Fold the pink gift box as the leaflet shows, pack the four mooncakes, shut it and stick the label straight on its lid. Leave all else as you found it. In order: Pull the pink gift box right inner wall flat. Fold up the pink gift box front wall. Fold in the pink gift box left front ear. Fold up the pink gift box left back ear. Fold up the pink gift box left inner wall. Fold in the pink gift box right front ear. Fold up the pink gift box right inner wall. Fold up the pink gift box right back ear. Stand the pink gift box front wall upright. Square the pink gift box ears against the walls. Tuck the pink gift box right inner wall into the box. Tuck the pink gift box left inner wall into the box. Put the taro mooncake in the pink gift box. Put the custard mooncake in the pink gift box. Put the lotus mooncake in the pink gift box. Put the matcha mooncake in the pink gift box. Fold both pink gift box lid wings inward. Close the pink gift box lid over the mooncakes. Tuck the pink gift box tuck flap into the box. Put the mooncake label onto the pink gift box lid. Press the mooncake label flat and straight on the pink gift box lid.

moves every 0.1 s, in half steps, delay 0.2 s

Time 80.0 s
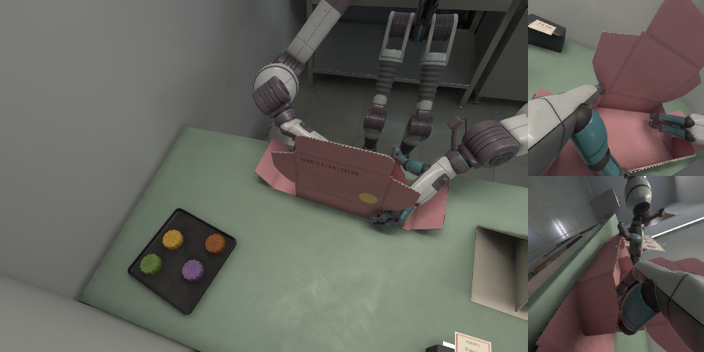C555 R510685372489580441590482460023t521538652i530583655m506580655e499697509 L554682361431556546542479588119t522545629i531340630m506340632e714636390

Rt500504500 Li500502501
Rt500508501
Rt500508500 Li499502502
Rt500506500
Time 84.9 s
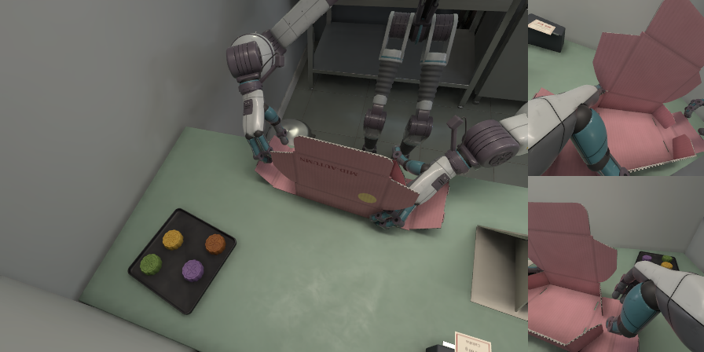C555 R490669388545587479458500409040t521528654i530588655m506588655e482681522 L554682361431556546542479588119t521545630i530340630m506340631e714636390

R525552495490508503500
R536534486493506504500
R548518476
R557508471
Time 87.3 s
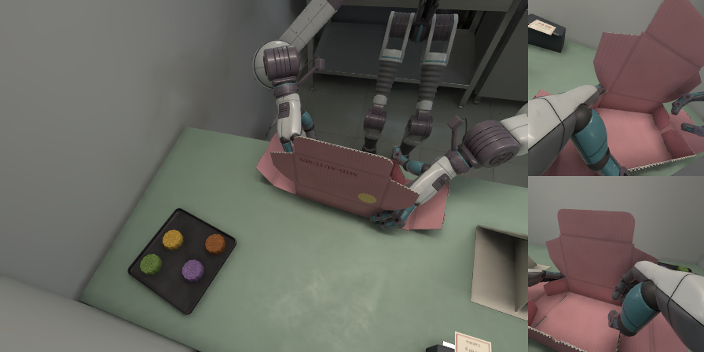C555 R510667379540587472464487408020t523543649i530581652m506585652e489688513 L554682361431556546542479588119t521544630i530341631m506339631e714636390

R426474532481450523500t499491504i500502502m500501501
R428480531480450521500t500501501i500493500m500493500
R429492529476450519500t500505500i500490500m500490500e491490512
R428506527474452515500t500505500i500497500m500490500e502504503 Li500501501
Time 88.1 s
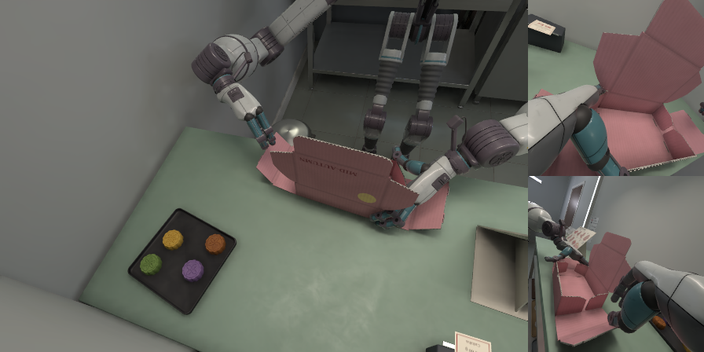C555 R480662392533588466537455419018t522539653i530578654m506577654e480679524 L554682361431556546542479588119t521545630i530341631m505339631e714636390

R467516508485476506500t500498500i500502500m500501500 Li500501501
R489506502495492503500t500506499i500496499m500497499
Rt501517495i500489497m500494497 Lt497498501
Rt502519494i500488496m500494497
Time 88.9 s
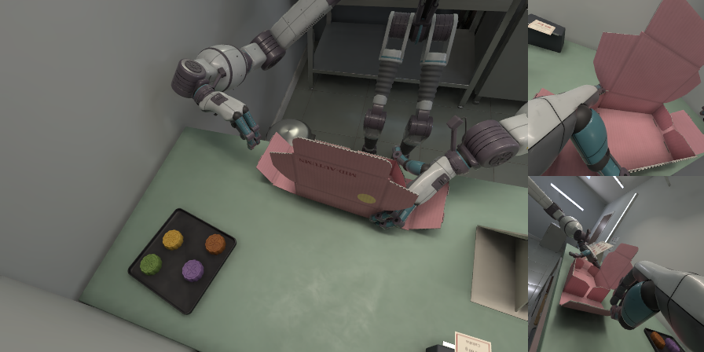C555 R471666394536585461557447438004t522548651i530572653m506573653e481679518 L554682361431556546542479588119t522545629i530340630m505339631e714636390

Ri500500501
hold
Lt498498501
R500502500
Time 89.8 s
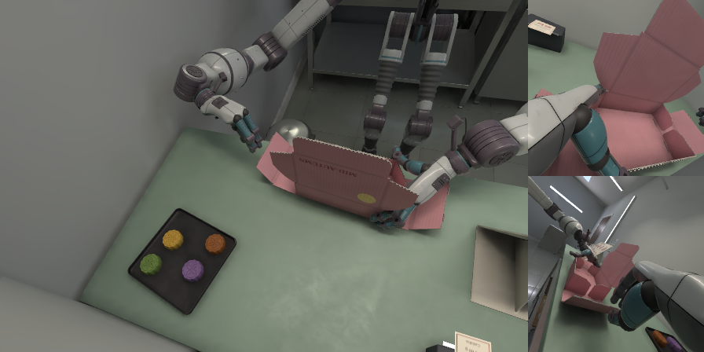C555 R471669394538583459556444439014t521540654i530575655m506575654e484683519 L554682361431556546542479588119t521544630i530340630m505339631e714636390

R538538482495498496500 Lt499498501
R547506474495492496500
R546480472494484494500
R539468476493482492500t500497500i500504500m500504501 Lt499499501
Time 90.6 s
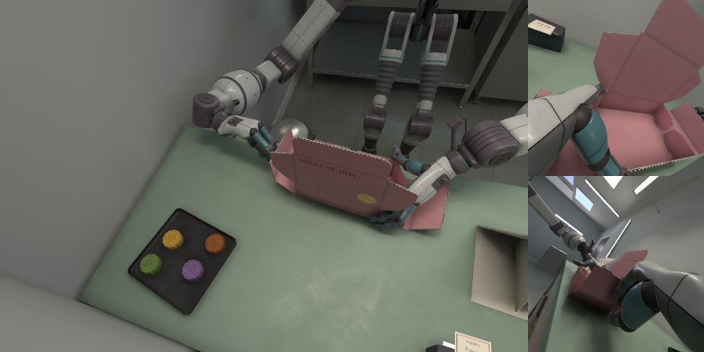C555 R484678388554569453552428454021t521537654i530578655m506579655e494693512 L554682361431556546542479588119t522545630i530341630m505339631e714636390

R536488471497486495500t500498500i500504501m500499500 Li501501501
R537490469498486497500t500493500i500510500m500506500
R538490466498486497500t500490500i500514500m500509500
R539490467498488497500t500489500i500517499m500510500 Lt498497501
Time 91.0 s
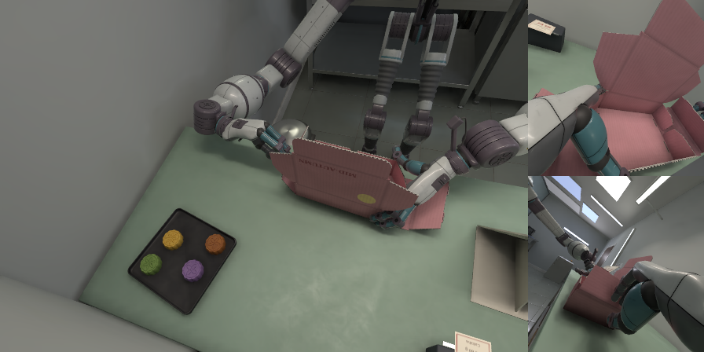C555 R491674384562566457554425462028t521534654i530582655m506583655e495692504 L554682361431556546542479588119t522545629i530340630m505339631e714636390

R544492472499488498500i500515499m500508500
R547496477501488502500i500510499 Lt497497502
R547496477502488503500t500500499i500497501m500501500 Li500502502
R541500483511490522500i500492501e485476483
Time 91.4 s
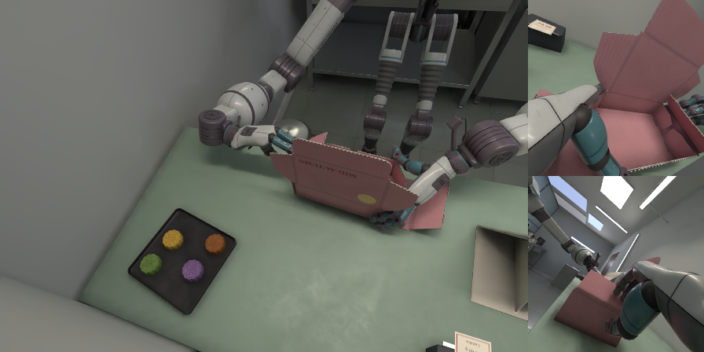C555 R500672378567564463556423468055t521522654i530600654m506594655e498690495 L554682361431556546542479588119t522544630i530340630m505339631e714636390

R532502490522496545500t500501500i500499501
R521504497527500556500t500499500i500499500m500499500
R519510496525500553500i500497500m500498500
R515516494523500547500i500495500
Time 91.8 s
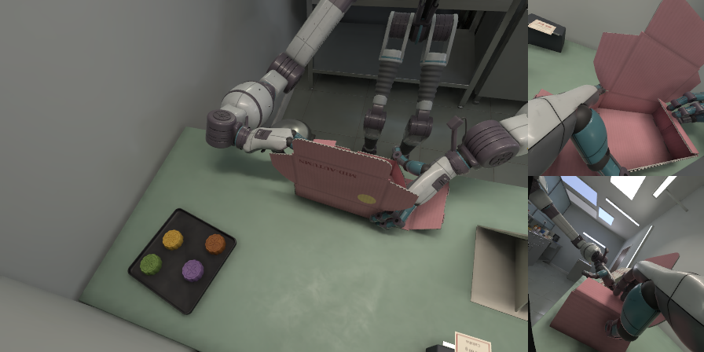C555 R508672375558577473569436467055t521521653i530598655m506595654e496686491 L554682361431556546542479588119t521545630i530340631m505339631e714636390

R512520493521500543500i500495500m501500500
R507522496518500538500t501501500i500499500m500499500
R503520498514500531500t501506500i500497500m500498500
R501518497513500525500
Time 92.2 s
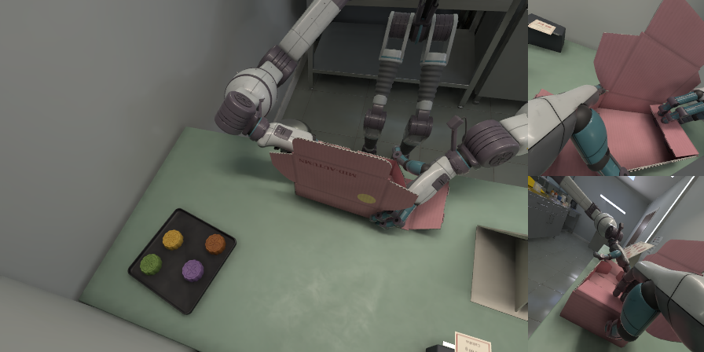C555 R510676374527595487586470458053t521521653i530594655m506593654e490676488 L554682361431556546542479588119t521545630i530340631m505339631e714636390

R501516497510500520500 Lt498498501
R500516500506500515500
R497514502506500510500 Li501502501
R492512502504500507500
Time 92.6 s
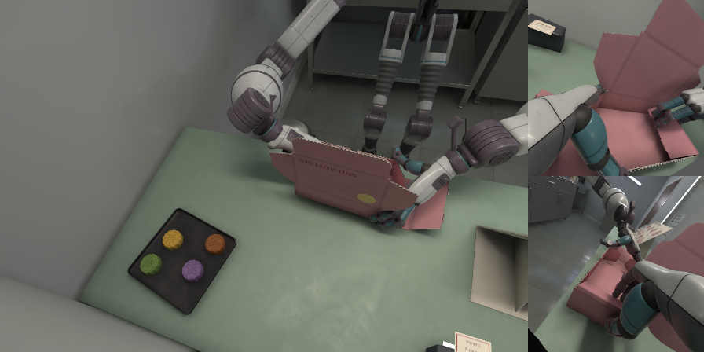C555 R510680375510599496589489457046t522525653i530592655m506592654e488672485 L554682361431556546542479588119t521545630i530340631m505339631e714636390

R492512502503500505500
R493510504501500502500
R493508504i500500499
R490506503498500497500
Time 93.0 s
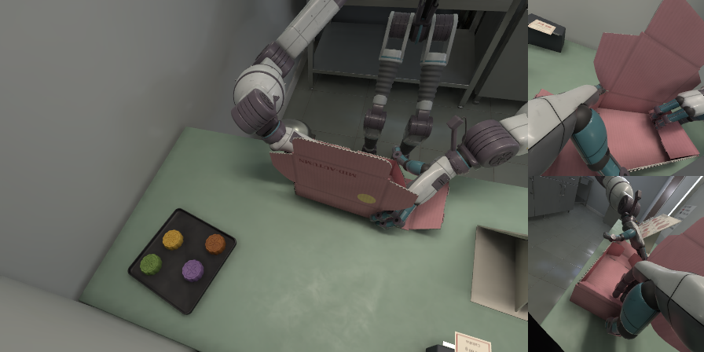C555 R509682375502600499590498456045t522526653i530591655m506591654e488671485 L554682361431556546542479588119t521545630i530341631m505339631e714636390

R490504503495500491500t500504500i500496500m500497500
R490504503496500489500i500496500
R490504503497500490500m500496500 Li499501500
R492504502497500490500t500504500i500497500m500496500
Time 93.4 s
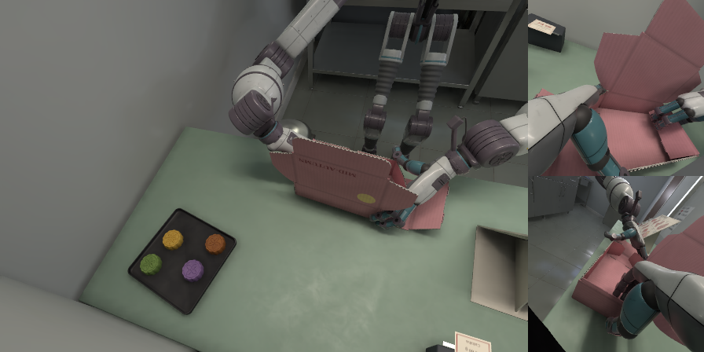C555 R507683376505600498590494457044t522527653i530591654m506592654e487672487 L554682361431556546542479588119t521544630i531341631m505339631e714636390

R492504502494500490500t500505499i500496499 Lt501500500i499500500
R492504502495500491500t500506499i500495499m500495499
R493504504t500507498i500494499m500494498
R497504502501500497500t500507499 Lt501501499i500499500
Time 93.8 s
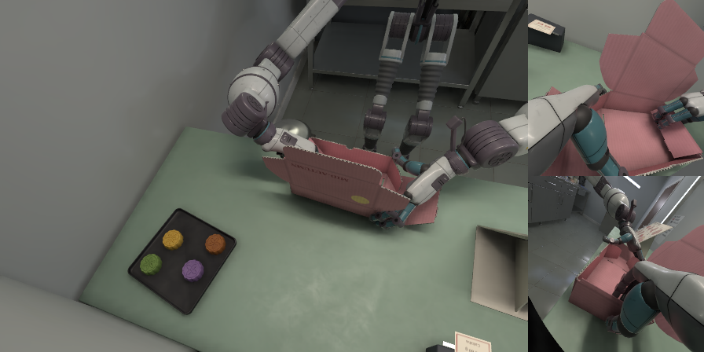C555 R506684376513599494589486457039t522529653i530588654m506589655e488674489 L554683361431557546542480588119t520543631i530341631m505339631e714637390

Rt501508499m500494499
Rt501508498i500494499
Rt501510498i500493499m500494499
Rt501511498i500493499m500494498
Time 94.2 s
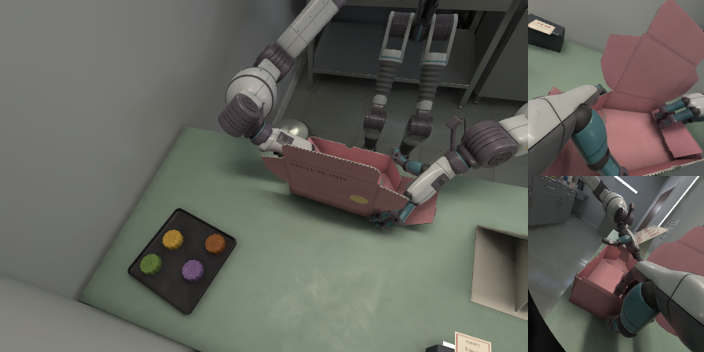C555 R505684377515599493589483457036t522531653i530587654m506588654e488675490 L554683361431557546542480588119t521544630i530340631m505339631e714637390

Rt501512498i500493499m500494498
Rt501513497i500492498m500493498
Rt501515497i500491498
hold
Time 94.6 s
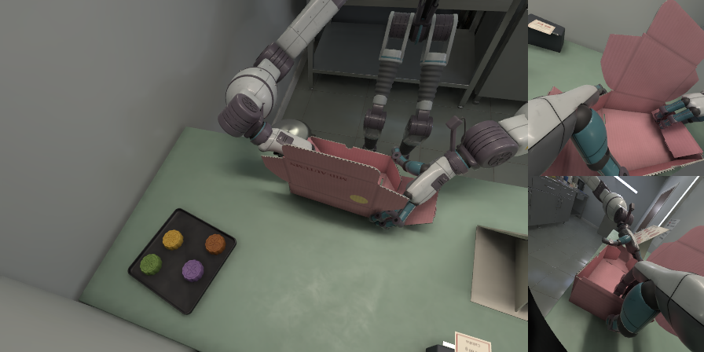C555 R505684377515599493589483457034t522532653i530585654m506586654e488675490 L554683361431557546542480588119t521544630i530340631m505339631e714637390

R500502500497500495500t501516496i500491498m501493498
R498500501493500488500
R497500502491500482500t502518496i499489498m500492498
R497502502491500482500t502519495i499489497 Lt501501499
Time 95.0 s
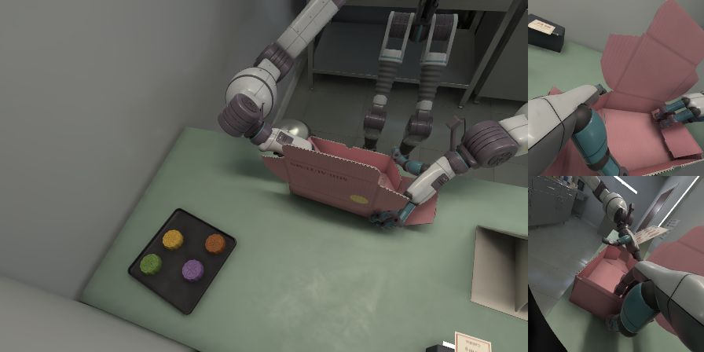C555 R505684377516598493589482457032t522532653i530584654m506585654e488675490 L554683361431557546542480588119t521544630i530340631m505339631e714637390

R497500499491500482500t502519495i500488497m500492498
R497500499491500482500
R498502501494500485500t502520495i500488497m501491497
R500502500t502522494i499486496m500490497
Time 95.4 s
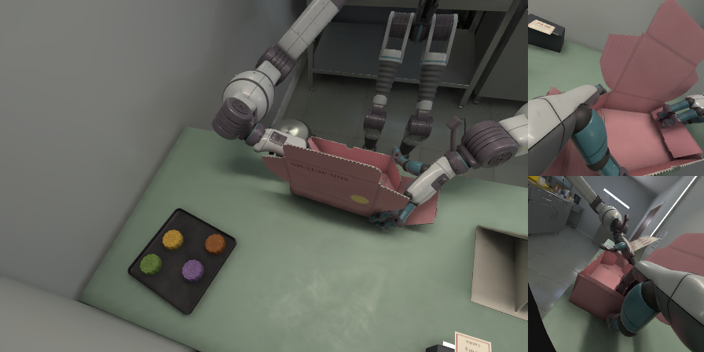C555 R505683377528595487586469459029t522534652i530583654m506584654e489678492 L554683361431557546542480588119t521544630i530340631m505339631e714637390

Lt501501500
Rt503523494i500485496 Lt502501500
hold
Rt503524493i500484496m501489496
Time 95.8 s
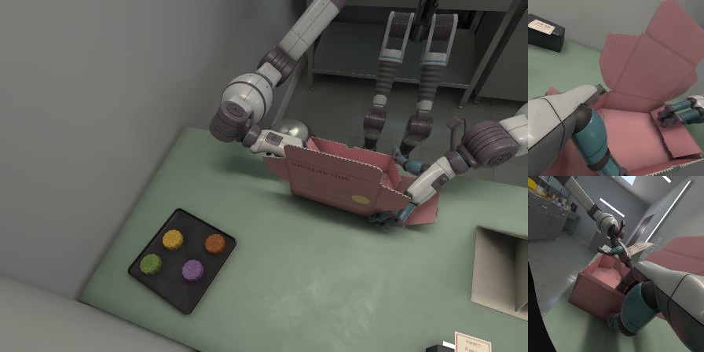C555 R505683377534593484584463460027t521535652i529582654m505583655e490680492 L554683361431557546542480588119t521545630i530340631m505339631e714637390

Rt503525492i499484495
L497500502t500499500
L493500504
L491500505e491494496
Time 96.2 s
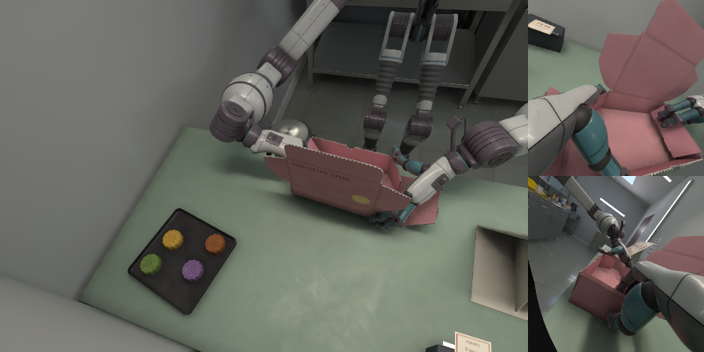C555 R505683377534593484584463460026t522536652i530582654m506583655e490680492 L554683361431556546542480588119t522545630i530340631m505339631e714637390

L490502503t500499500
L489502504
L489502504t500499500i500501500
L488502507
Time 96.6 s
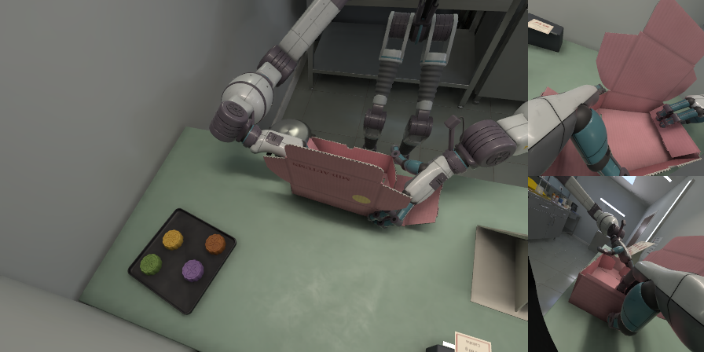C555 R505683377534593485584463460026t521536652i529582654m506583655e490680492 L553683362431556546542480588119t522545629i530340630m505339631e713636390

L486504508
L488504507t500499501i501501501
hold
Lt500498501i502502502
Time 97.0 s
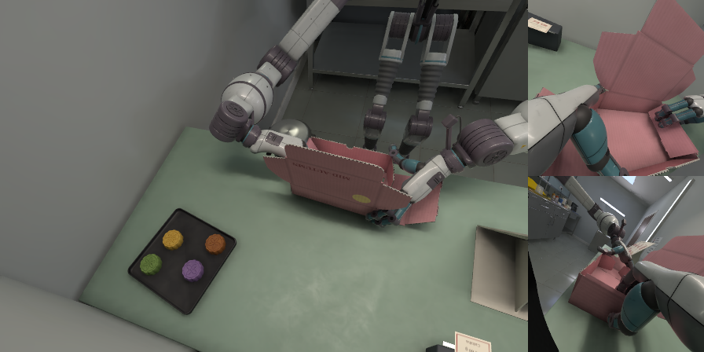C555 R504683377533593485584463460026t521536652i529581654m506582655e490680492 L551682362431556546542479588119t521545629i529339629m505339631e712636389

hold
Lt499498501
Li502502502
Rt504522493i500487496m500491496
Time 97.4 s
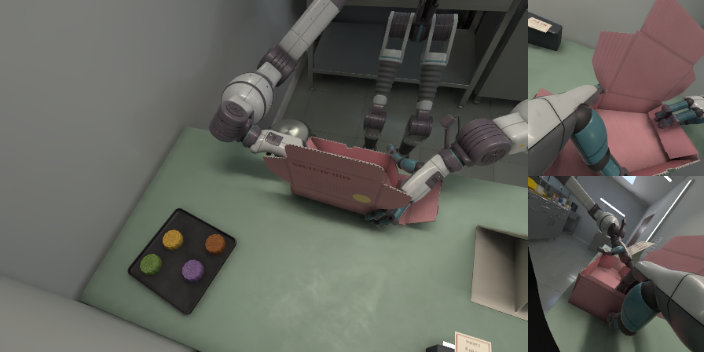C555 R504683377533593485584463460025t521536652i529581654m506582655e490680492 L551682362431556546542479588119t522545630i529339630m505339631e712636389

Rt502510497i500494498m500496498 L496504509t499498501i502503502
Rt500499500i500501500m501500500 L496504516496502500500
Rm500501500 L496504521
Rt500501500i500501500m500501500 L497502523494504501500
Rt500502500i500501500m500501500 L497504518492504502500t498498501
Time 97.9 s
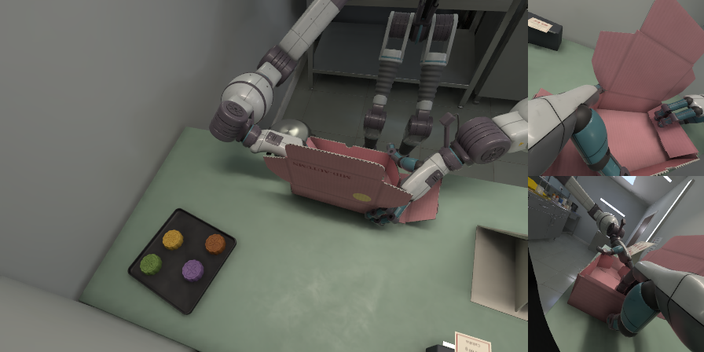C555 R505683377534593484584463460030t521532653i529582654m506583655e490680492 L551682364431557545541479589119t523544630i529340630m505339631e712637389

Rt500502499i500502500m500502500 L494508510492504502500t497499500i503504503
L492512507492504502500
Rt499504499 L491514505492504502500t496498501i502503503m500501501
Rt499501501i500503501 L490514503492504502500t497495503i501501501m500504504
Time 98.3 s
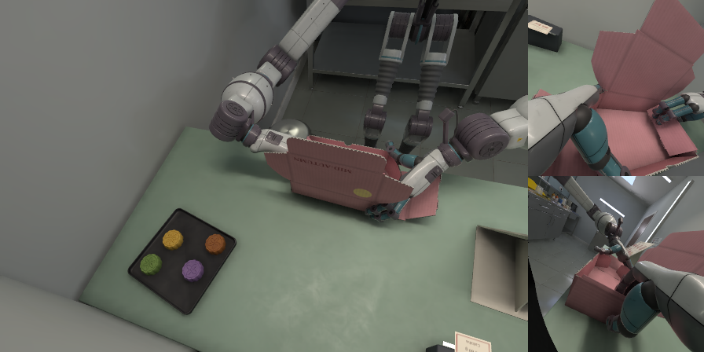C555 R505683377534593484584463460035t522530653i529584654m506586655e490680493 L551682366430557544541482589119t524544630i529340629m505339631e713638390

Rt500503500i500499500m500498499 L489514502t497496503i501503503m500502501
Rt501507499i500497499m500497499 L490514499
Rt501509498i500495499 L489512497
Ri500497500 Li501503502
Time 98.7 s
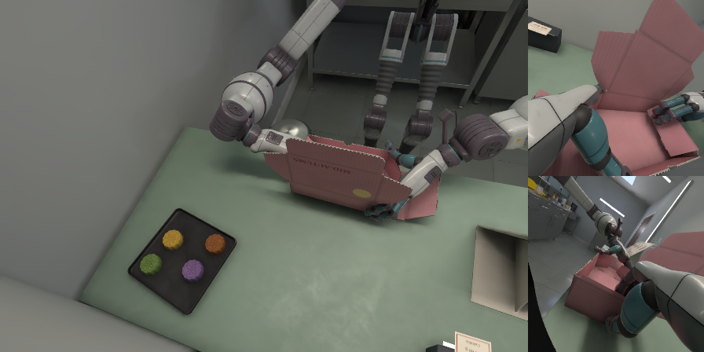C555 R505683377534593484584463460037t521528653i529585654m506586654e490680493 L551682365430557544542483589119t526545630i528340630m505342633e713638390

Rt501509499 L491510501
Rt501517497i500493499m500496499
Rt502527493i500487496m500493498
Rt503530491i500486495m500492497
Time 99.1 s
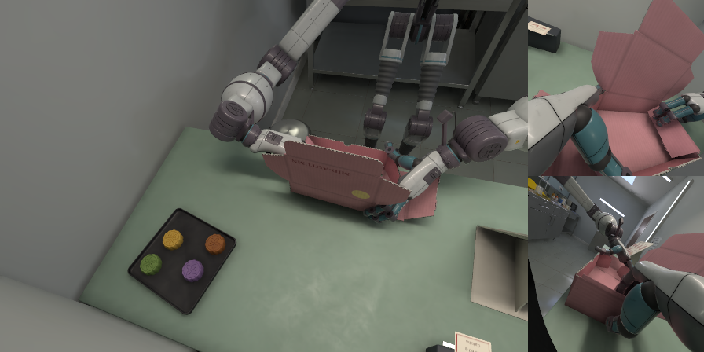C555 R504683377534593484584463460035t522529653i529583654m506585654e490680493 L550683365431557544542483589119t526546629i528341631m505342632e712638390

Rt503531491i500487496m500492498
hold
hold
R507502496499500498500
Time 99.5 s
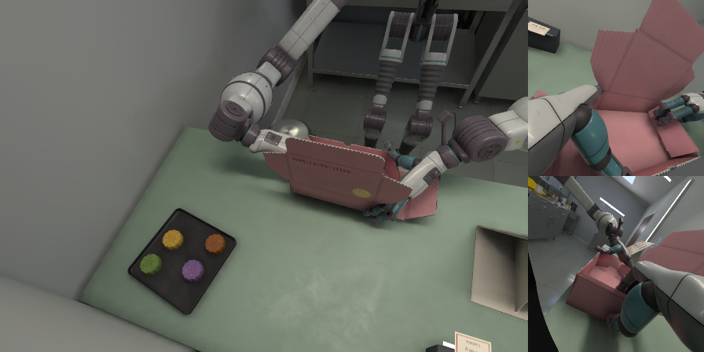C555 R504683377533593484584463460025t521533652i530578653m506580653e490680493 L550682365431557544542483589119t526546629i528342631m505342632e712638390

hold
Rt504528491
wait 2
L503498498i502501501
L519480493t495497502i502500500m500499499e520480502
L534466487t496499501i502499500m500498499
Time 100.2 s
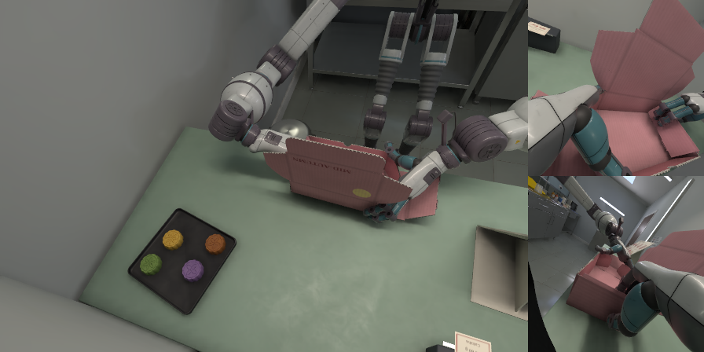C555 R504683377533593484584463460024t521534652i530577653m506580654e490680493 L550682365431557544542483589119t526546629i528342631m505342632e712638390

L544460483t498501499
Rt503523493i500487496 L547462486t499501499
L547462486i501499499
L549462485
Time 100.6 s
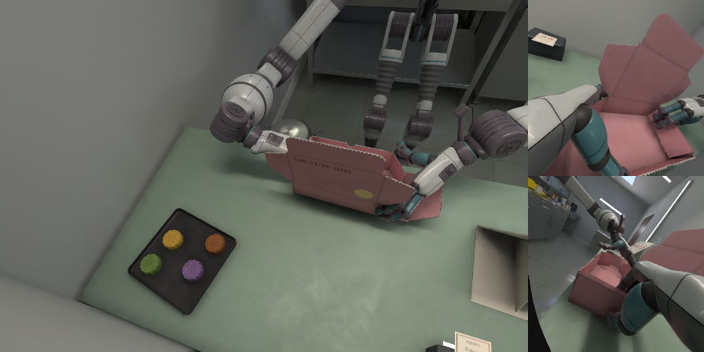C555 R505684377534593484584463460022t522538652i530579653m506580654e490680493 L558676362430558543543485589119t521544630i529341631m505340632e718633391

L547464486i500501501m500501501e540472513
L530462508489504493500t500495503i500505505m500504504
L502460538474508483500t500493507i500508508m500508507
Rt502526492i499483495m500489497 L484460559462510476500t500490510i500510509m500510509
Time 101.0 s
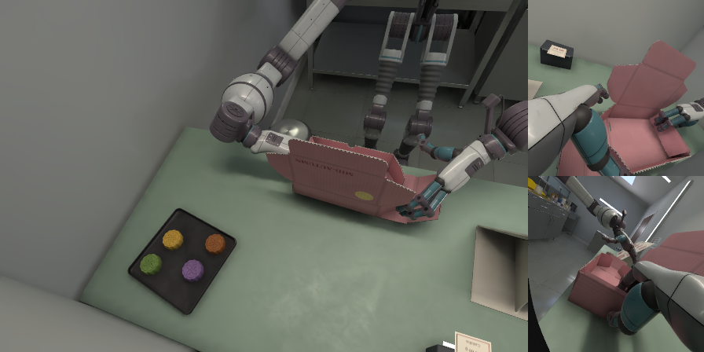C555 R505684377534593484584462460022t522538652i530579654m506581654e490680493 L567669359430558543543486589119t521544630i530340630m505340632e727629393

L479458562460512475500t500489509i500511509m500510509
L479458559460510475500t500489508i500511509m500510509
L478462557460510475500t500492505i500511508m500511508e458452481
L471470557457510479500t500495503i500511507m500511507e453456479
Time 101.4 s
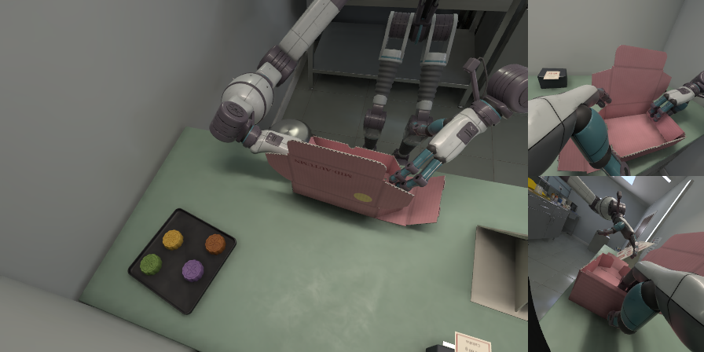C555 R505684377534593484584463460021t522538652i530579654m505580655e490680493 L566660370444578529548503588119t521532641i530353642m506352643e726621392

L465480554457512483500t500497501i500511506m500511506
L457494549457514486500t500498501i500511506m500511505
L451502543455514492500t500495503i500511504m500511503
L446510542454514497500t500493504i500511502m500511501e436512482
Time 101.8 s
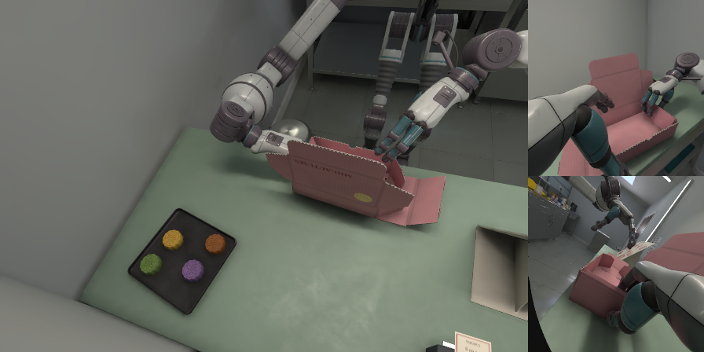C555 R505684377534593484584463460020t522538653i529579654m505580655e490680493 L561656379455589509554519582119t521524646i530365651m506365652e717613388

L443514541454514497500t500491505i500509501m500510500e431512483
L439516539454512497500t500490504i500508500m500510500e421518484
L434520537457510498500t500489503i500508500m500510500e417532486
L429528538465500504500t500489502i500509500m500511500e408552490
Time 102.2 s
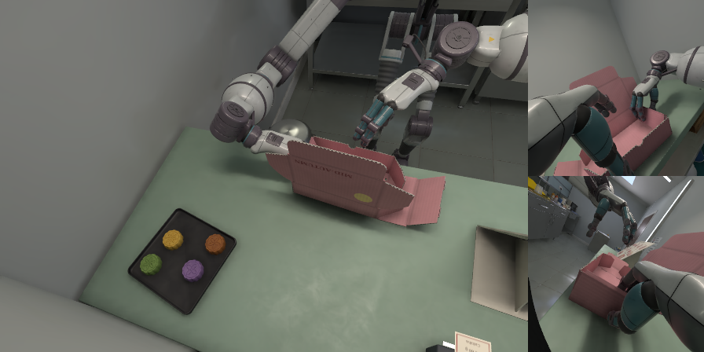C555 R505684377534593484584463460020t522538653i529579654m505580655e490680493 L549657387459589480564544563115t521516651i530381655m506380654e703614384

L427534537472488512500t500491501i500510500m500511500e393572496
L421540540478480518500t500491500i500511500m500511500e375582505
Rt501525491i500482494m501490496 L417542540479476520500t500491500i500511500m500511500e367586515
L412546541480476521500t500490500i500504500m500505500e362586527
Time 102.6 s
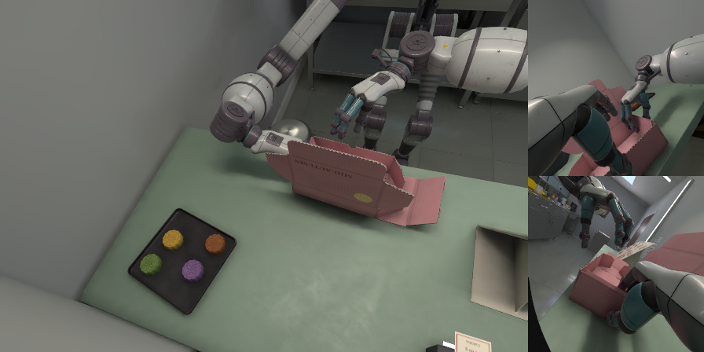C555 R505684377534593484584463460020t522538653i529579654m505580655e490680493 L534662394456580459560560552088t521502654i530393655m506395654e684624382

L413548538479476520500t500490500i500504500m500504500e364582537
L438534528483482515500t500490500i500504500e400556532
L472518515t500490500m500502500
Lt500499500m500501500
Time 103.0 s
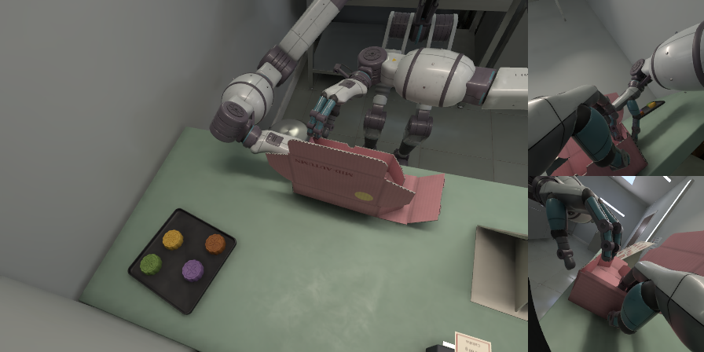C555 R505684377534593484584463460020t522538653i530578654m506580655e490680493 L516670402454566441542575552067t521490654i530401655m506403654e656641387

Lt501492499i500507499m500504499
Lt500499500i500500499m500501500
Lt500496500i500498500m500499500
R498500501 Lt500499500
